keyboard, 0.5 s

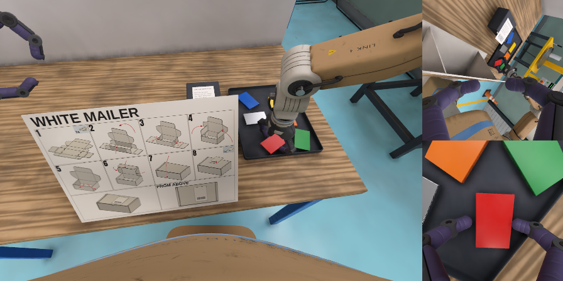R 209 530 330, 14 98 11, 60 1 -80, 54, tips 0 -36 135, 0 34 134. L -293 210 276, 67 69 27, 43 -66 62, 32, tips 0 25 130, 0 -24 130. Base. Head 0 57. Camera 540, 0 84 54, 100 0 0

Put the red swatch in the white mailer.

R> d1 f5 w1 x11 thumb 0 -2 3 index 0 -3 -1
